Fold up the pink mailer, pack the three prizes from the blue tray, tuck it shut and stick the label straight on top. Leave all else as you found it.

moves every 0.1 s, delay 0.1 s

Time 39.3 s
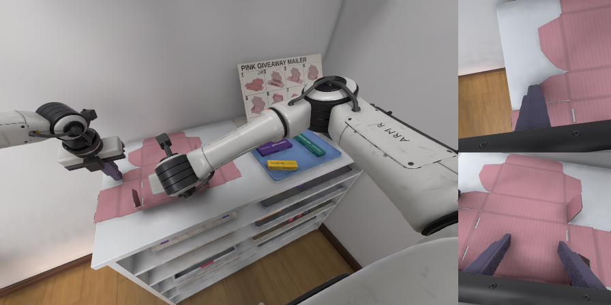C541 R465609337476577559593500538092e549536322 L412609339487596526592502538000e397521255 E478542

L509488505
L510489505
L512489506
L513490507
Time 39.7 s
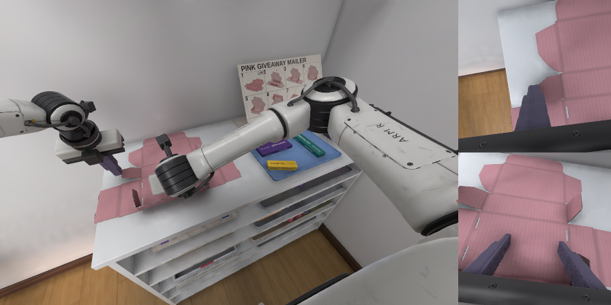C541 R464609337476577559593500537092e548537322 L413604340488596527592501538000e398518255 E478542

L514493507
L514496507
L515499507501501497500
R501516499 L513500507501501496500
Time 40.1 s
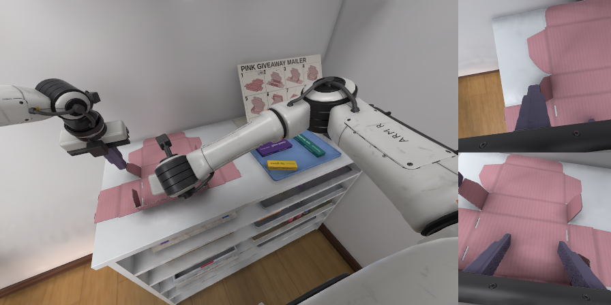C541 R464609337476577559593500537092e548537322 L419599342489596527593500538000e401516257 E478542

L513503507501501496500
L515506508502501496500
L517508508502502495500
L516510508501502495500
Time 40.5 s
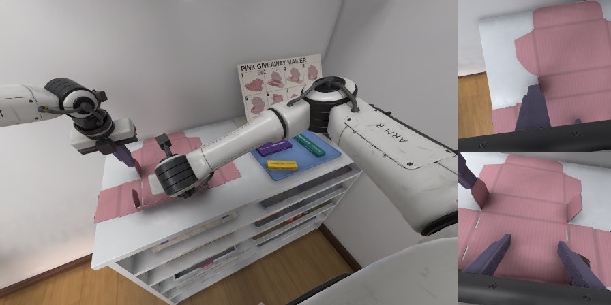C541 R464609337476577559593500537092e548537322 L425600345494595529593494536000e402518258 E478542

L514513508501501496500
L512516507502501496500
L508519505
L505520503
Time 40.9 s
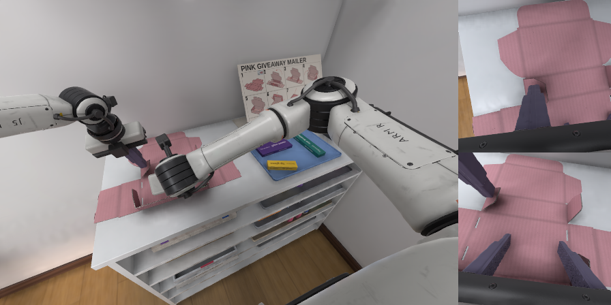C541 R464609337476577559593500537092e548537322 L432604348501595532593488534000e402521260 E478542

L502513502
L499503501498500500530
L498488501493499501500
L497475501489499502500
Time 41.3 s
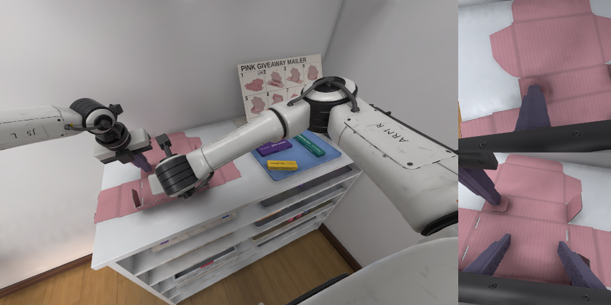C541 R464609337476577559593500537092e548537322 L433609348502595531593487534000e403524261 E478542

L496469501490499502500
L493472499492499501500
L486487499491499502500
L482503499490499502500
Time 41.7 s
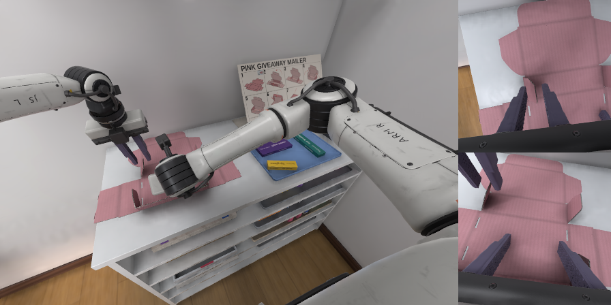C541 R464609337476577559593500537092e548537322 L431597348499598518593494537030e410521265 E478542

L488518499492500501500
L495523500497500501500
L498517501
hold
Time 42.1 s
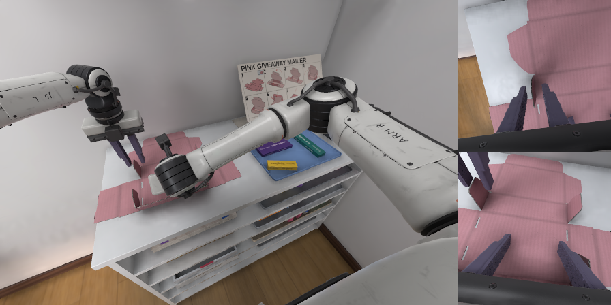C541 R464609337476577559593500537092e548537322 L427601347497600508593500538030e415525269 E478542

hold
hold
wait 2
L499503503
hold
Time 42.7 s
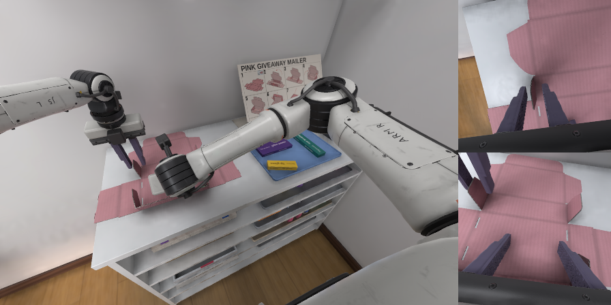C541 R464609337476577559593500537092e548537322 L426602347496600508593500538030e415526269 E478542

L499503502
hold
hold
L500502501500500500470
hold
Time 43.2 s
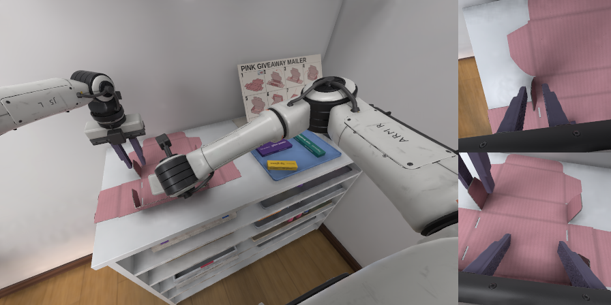C541 R464609337476577559593500537092e548537322 L426603347496600508593500538030e415526269 E478542

hold
hold
hold
hold
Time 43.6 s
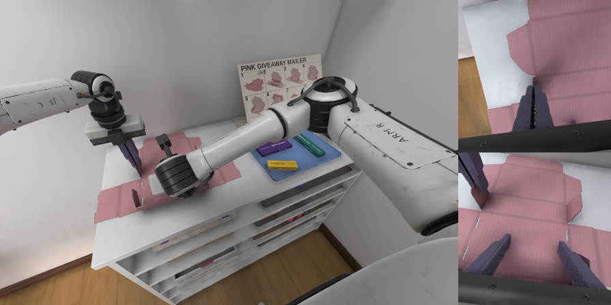C541 R464609337476577559593500537092e548537322 L426603347496600508593500538001e415526269 E478542

hold
L500499499
L502496495
L504493491499500499500e494487494
L505492488e494487495
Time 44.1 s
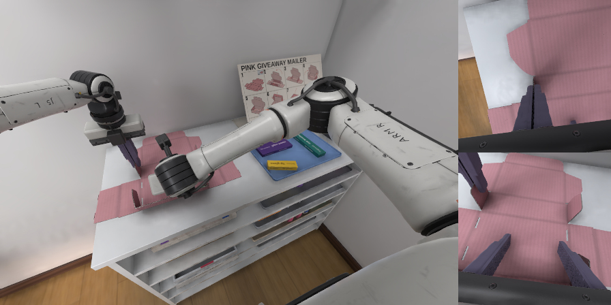C541 R464609337476577559593500538092e548537322 L426602346496599509593501538001e414525268 E478542

L506493487
L507494487
L507495486
L508497485
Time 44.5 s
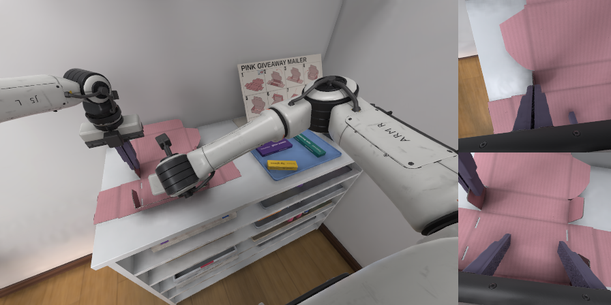C541 R464609337475577559592500539092e549536322 L428600342495599510592500538002e410520265 E478542

L508499485
L508501485
L509504485
L509506485
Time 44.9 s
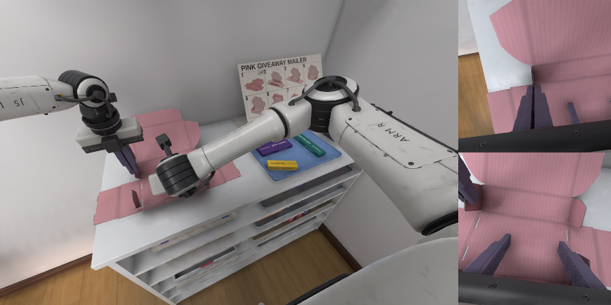C541 R464609337475577559592500539092e549536322 L430600337496599510592500539002e406517261 E478542

L508508485498502499500
L508511486500502500500
L507513487502501501500
L507516488504501502500
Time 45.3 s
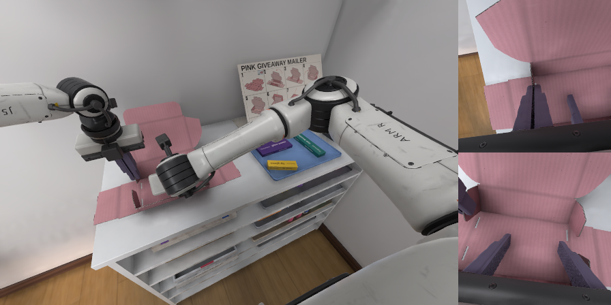C541 R464609337475577559592500539092e549537322 L432601332494599513592500538002e403516259 E478542

L506518490505502502500
L505520491505501502500
L504520494502501501500
L502519497
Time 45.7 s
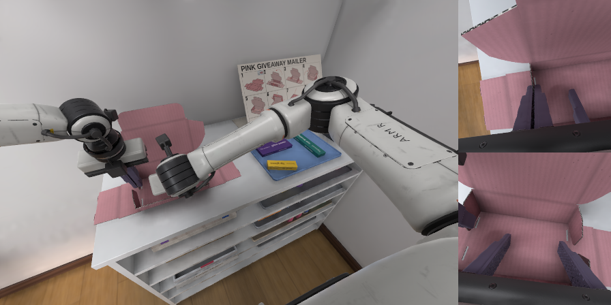C541 R464609337475577559592500539092e549537322 L434605328490596524592500539002e400514255 E478542

L501516500498502499500
hold
L501513501
hold
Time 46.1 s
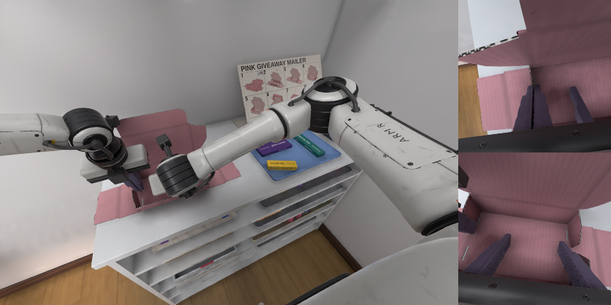C541 R464609337475577559592500539092e548537323 L434607328489596525592500538001e399514256 E478542

R501515500497501499460
R504497495496500499460
R508471487495499500460
R513449487494499500500
R520448491491499498460
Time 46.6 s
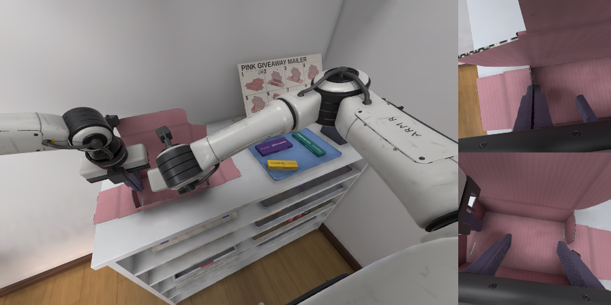C541 R467601333474579555592502540078e551533322 L434607327490596525592500538001e400514255 E478542

R532466502483499494460
R543487513474499489460
R536503516470500486460
R519511512471501484460
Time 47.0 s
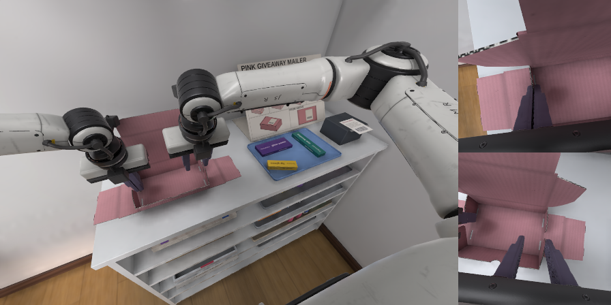C541 R482589335484594530592503540030e566524322 L434608327490596525592500538001e400514255 E478542

R506514506479501488500
R501515502
R500513502
R498509505
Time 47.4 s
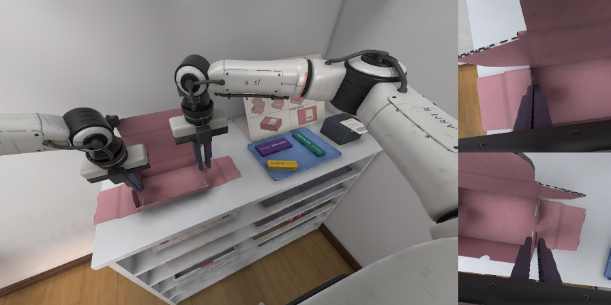C541 R485595337497600506592501539005e561528322 L434608327490596525592500538001e400514255 E478542

R497507507500500499500
R497507509
R496508509
R496509509
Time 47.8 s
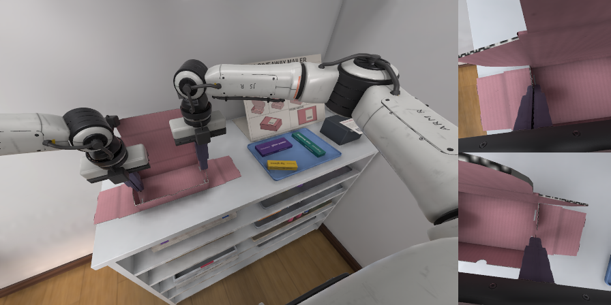C541 R484597340497600506592500539000e559529322 L434608327490596525592500538001e400514255 E478542

R496510508
R497510508
R497509507
R498509506
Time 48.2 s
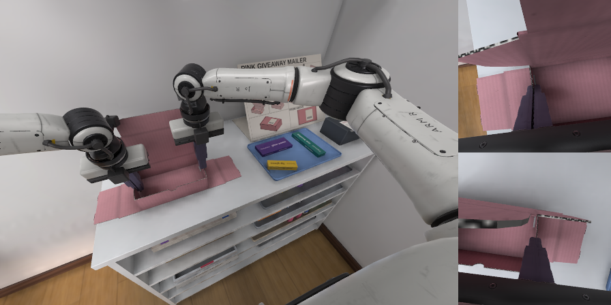C541 R482599343497600506592500539000e557530323 L434608327490596525593500538001e400514255 E478542

R498508506
hold
R500506502
hold
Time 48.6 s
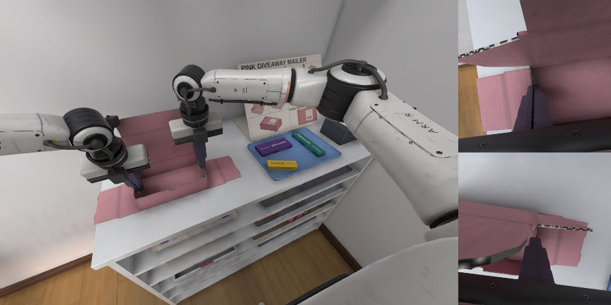C541 R481600344497600506592500539000e556531323 L434608328490596525593500538001e400514255 E478542

L500501501500500500500
R500505501500500500500
hold
hold
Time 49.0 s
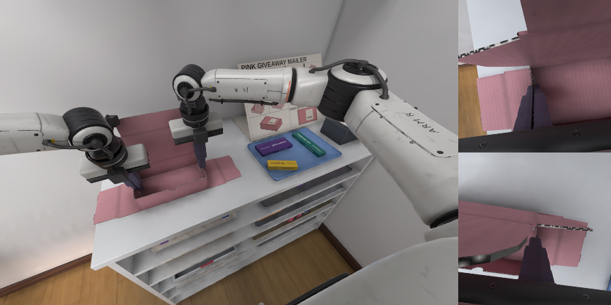C541 R481600344497600507592500539000e556531322 L434608327490596525592500538001e400514255 E478542

hold
R501506501 L500502501500500500531
R500507501 L500503500
L500508496499500500500
R500507501 L501513492
L501511493499499499500
L500505497499499499468
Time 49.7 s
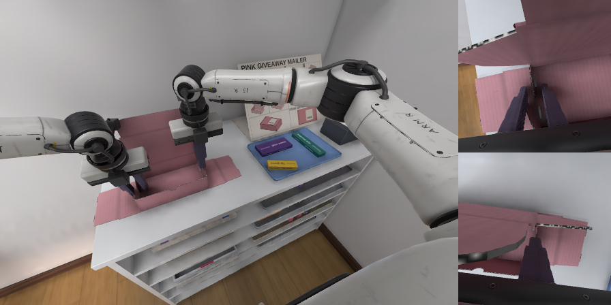C541 R481600344497600507592500539000e556531322 L434610326490596524593500538032e399515255 E478542

L501505498499500500500
R501506501 L502505499
R501498500 L502508499
R505489502 L501510499
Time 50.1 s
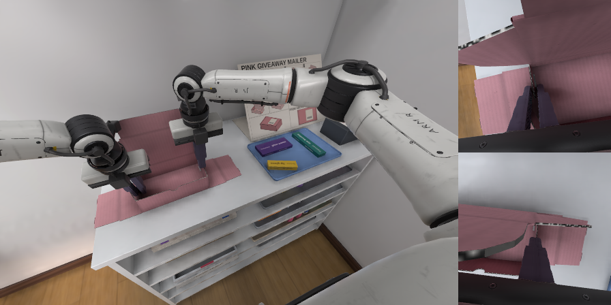C541 R481600344497600507592500539000e556531323 L435610325490596525592500538002e399515255 E478542

R523486510501500501500 L500511499
R545493519
R555505524
R553516523500500500500
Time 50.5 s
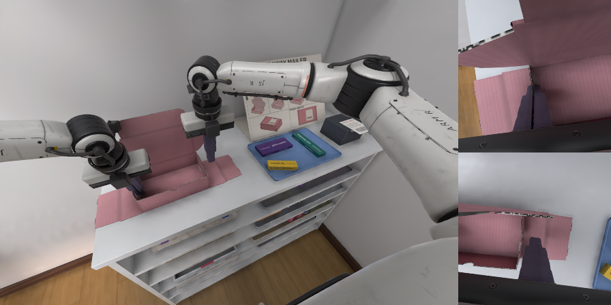C541 R492596348496600508592500539000e566529322 L435610326490596525592500539001e399515255 E478542

R545529520
R536535516
R520524509
R507509504
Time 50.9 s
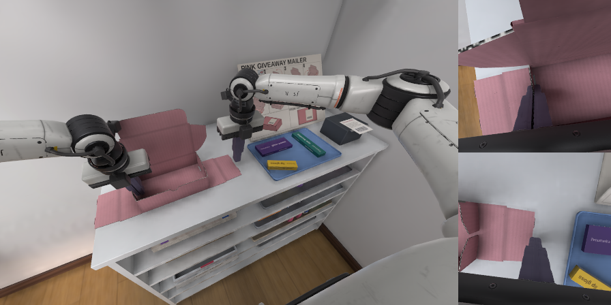C541 R512607356496600508592501539000e582535320 L435610325489596525592500539001e399515255 E478542

hold
hold
hold
hold
R498501501
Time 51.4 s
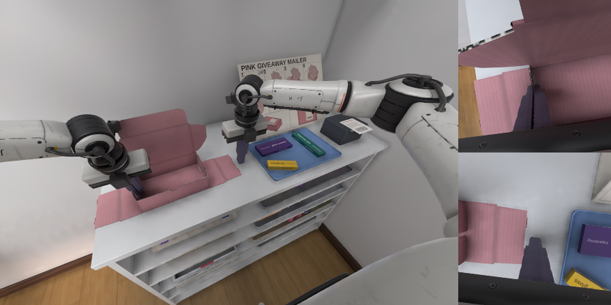C541 R514609357496600508592500539000e584536320 L435610325490596525592500539001e399515255 E478542

R498501502
hold
hold
hold
R496507503500498500500
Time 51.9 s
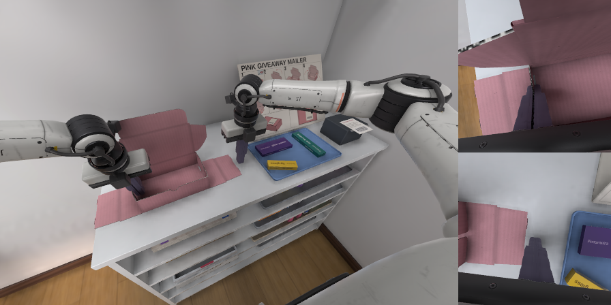C541 R513609357496600508592500539000e583536320 L435610325490596525592500539001e399515255 E478542

R493512504500496500500
R491509502
R491503499500498500500
R491503498500499500500
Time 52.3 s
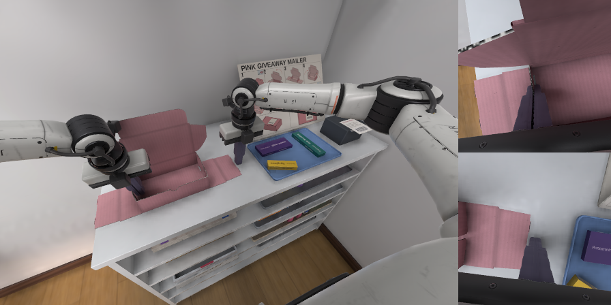C541 R511611358496600508591500542000e581537320 L435610325489596525592500539001e399515255 E478542

R493503498
hold
R494502498
R494499498
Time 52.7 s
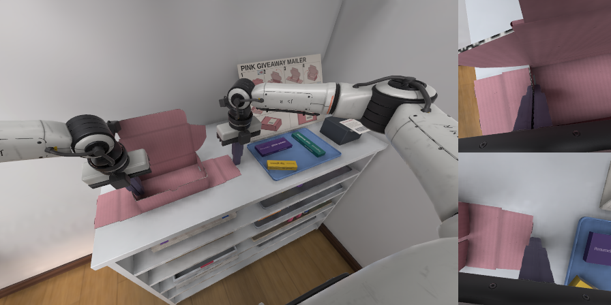C541 R510611358498600509591498542000e579537321 L435610325489596524592500539001e399515255 E478542

R494494498
R492488498
R491484497
R490485496
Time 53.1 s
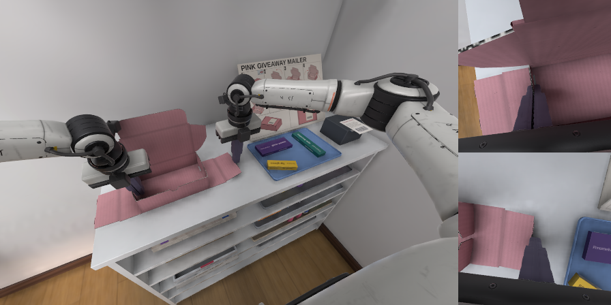C541 R509608357497600509591499542000e579536321 L435610325489596525592500539001e399515255 E478542

R487487495e494492501
R485490494e493492501
R483493493
R482496492
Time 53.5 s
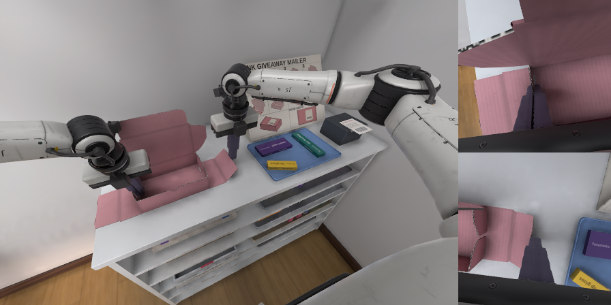C541 R506602356497600509591499542000e577532321 L435610326489596525592500539001e399515255 E478542

R481499492
R482499493
R482500493
R482504493
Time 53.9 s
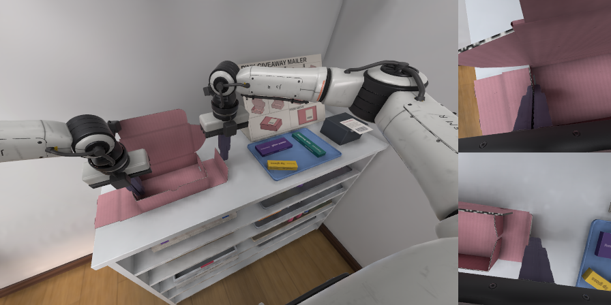C541 R498600352496600508590500543000e572531322 L435610325489596525592500539001e399515255 E478542

R483508493
R485511494
R489510496
R501501502
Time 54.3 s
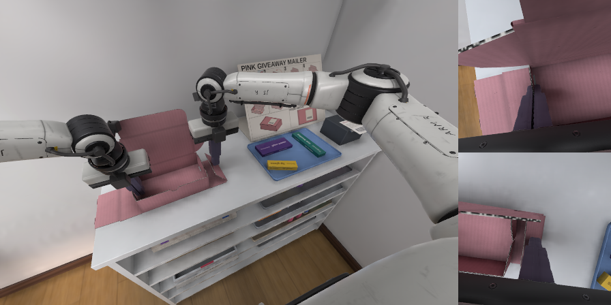C541 R491603349496600508590500543000e566533323 L435610325490596525592500539001e399515255 E478542

R513492507
R521492511
R524498512
R526505514
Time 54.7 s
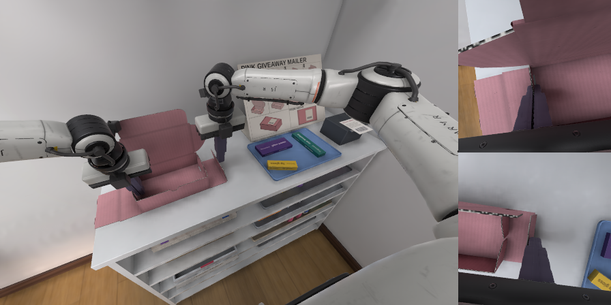C541 R497601352496600508590500543000e570532322 L435610325490596525592500539001e399515255 E478542

R527512514501500501500
R520521510503500501500
R510526506504500501500
R502522502504500502500
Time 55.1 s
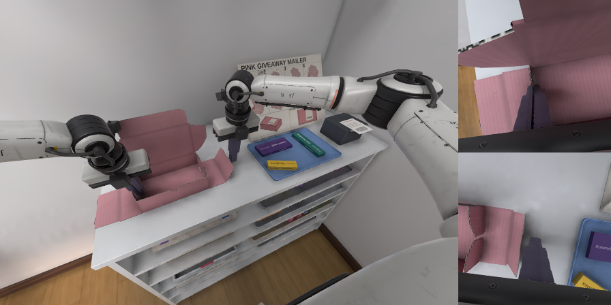C541 R507607356495599511590500543000e579534321 L435610325489596525592500539001e399515255 E478542

R498513500504500502500
R491506497
R483503494
R478503491
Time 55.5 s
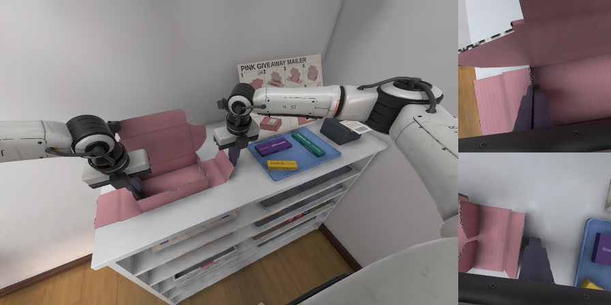C541 R506611356493598516590499543000e581537320 L435610326489596525592500539001e399515255 E478542

R478503490e485497503
R482503492
R485502493500500501500
R490500496502499508500
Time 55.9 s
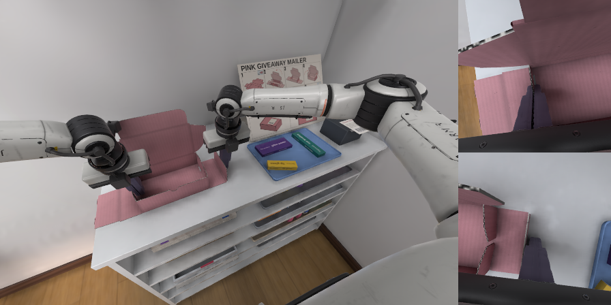C541 R498611353493598516590500543000e575536322 L435610325489596525592500539001e399515255 E478542

R494498498502497514500
R494496498498496517500
R494495498494495517500
R493495498492494518500
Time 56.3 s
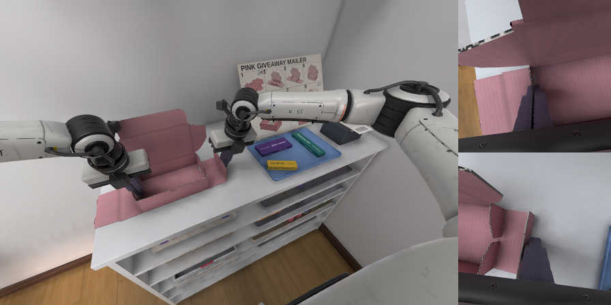C541 R497610352471595514586520546000e587540318 L435610325490596524592500539001e399515255 E478542

R492495498492495518500
R493495499492495517500
R493494499492495517500
R492493498493495517500
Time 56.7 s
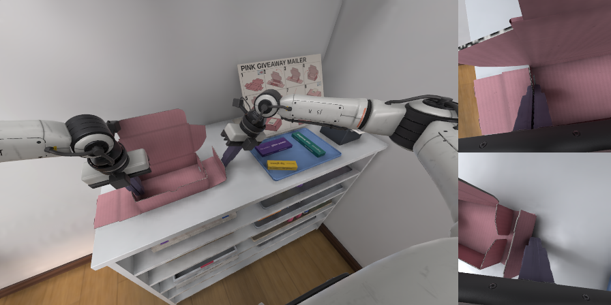C541 R497608352451587502577542548000e595544315 L435610325490596524592500539001e399515255 E478542

R489492497493495516500
R485491495493495516500
R480490493493495515500
R478492491495497510500
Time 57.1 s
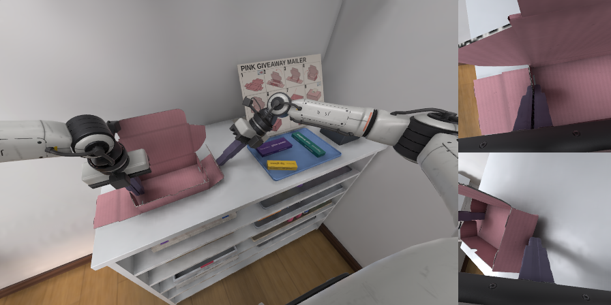C541 R494604351432573490561563548000e598549312 L434610326489596524592500539001e399515255 E478542

R478496491498499504515
R481503493
R486509496500500499525
R493503499
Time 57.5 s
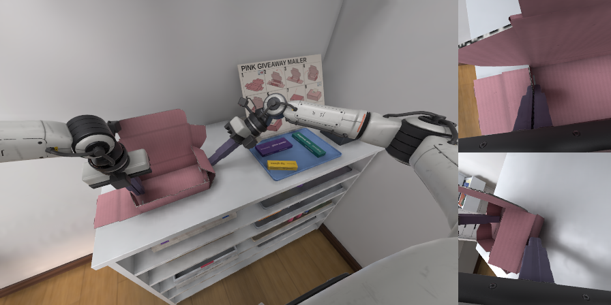C541 R487602348428568486556568547000e596551313 L435610325489596525592500539001e400515255 E478542

R496501500500500500528
R497497501
R498493502
R498490501
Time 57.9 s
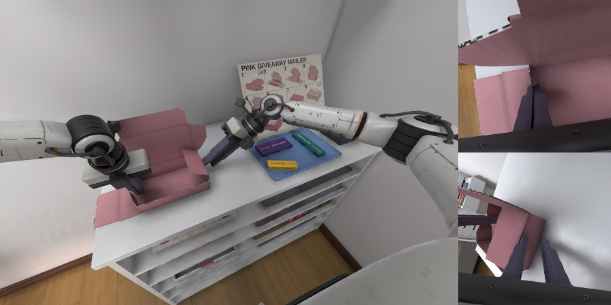C541 R485601347428568487556568547028e595551314 L435610325490596525592500539001e399515255 E478542

R497491499e499493502
R495492498
R493494498499500500503
R495497499500500500503
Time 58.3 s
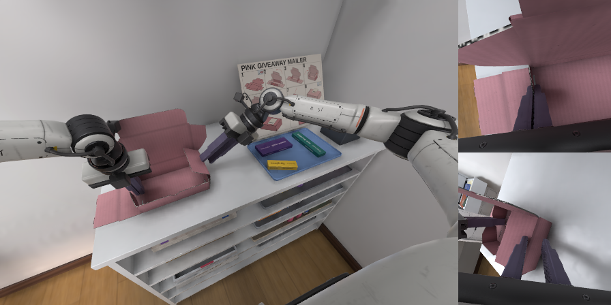C541 R484596347428568487556568547028e595549314 L435610326489596525592500539001e399515255 E478542

R498500500500500500503
hold
hold
hold
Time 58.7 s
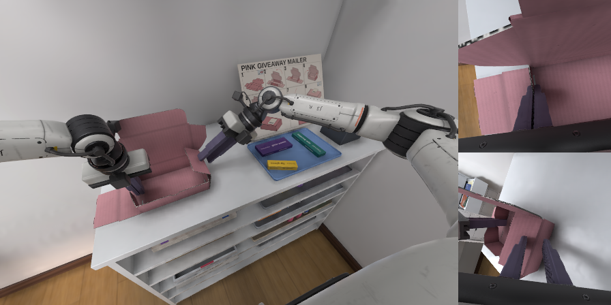C541 R483596346428568487556568547031e594548315 L435610325489596525592500539001e399515255 E478542

hold
hold
hold
R500502501
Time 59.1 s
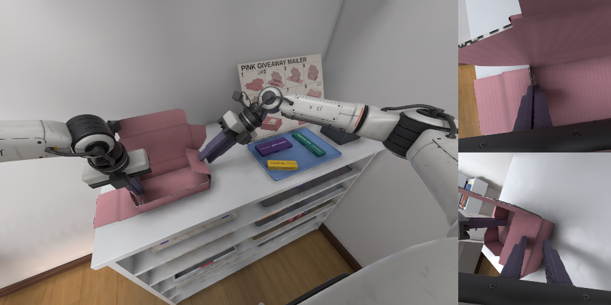C541 R483596346428568487556568547031e594548315 L435610326489596525592500539001e399515255 E478542

hold
hold
hold
R513499507 L501511499496501498500
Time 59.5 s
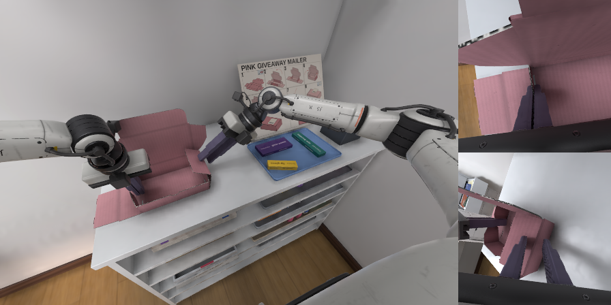C541 R483596346428568486556568547031e594548315 L435610326489596525592500539001e399515255 E478542

R527494512500500500469 L501511498493501497500
R532484512 L501511498492501497500
R529475507500500498500 L502512498492501496500
R518470499504503488500 L501511498491501496500
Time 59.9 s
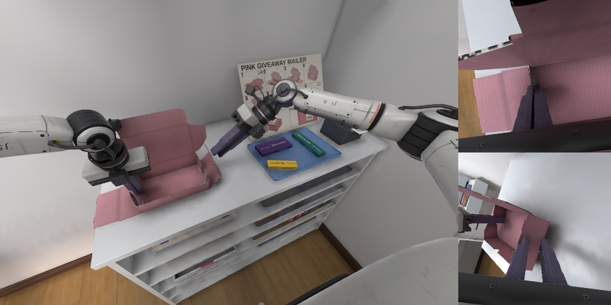C541 R494591350428568487556568547010e600547312 L435610325492598519592500539002e400516256 E478542

R505472490507506478500 L501511498491501496500
R492479484510507472500e473461515 L501510499491501496500
R483487481511508469500e454458520 L501510499492501496500
R475497476512509469500e434459521
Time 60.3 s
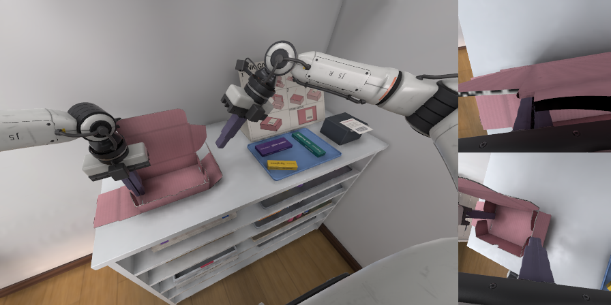C541 R495580345454589501578540548000e597535314 L435611325497600508592500539002e401519258 E478542

R471504474511508471500e424463515 L501509499497500498500
R481505484507505482500e447479507
R494502495
hold
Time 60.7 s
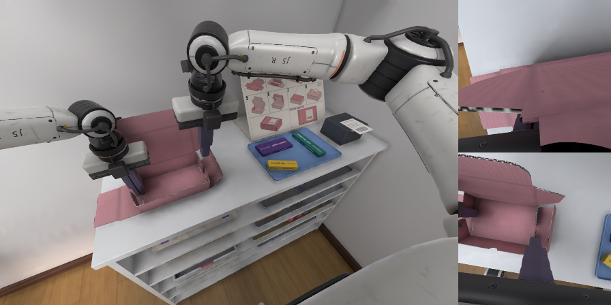C541 R486580336487598517590505542000e571520320 L436611325498600507592499539001e402520259 E478542

R500502501 L501509500498501499500
R498502501500500500500
hold
R500501501
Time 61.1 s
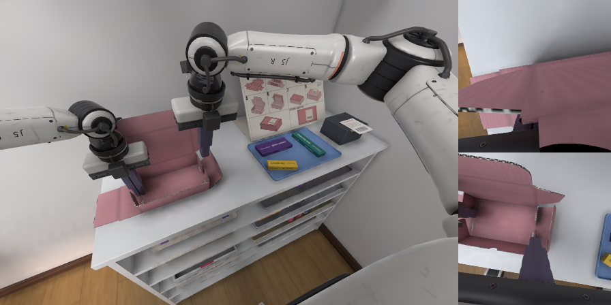C541 R486580336486598517590505542000e570520320 L435611325498600506592500539001e402520259 E478542

R499505502498500499500
R495527507493501494500
R491547511489501490500
R493542509492501492500
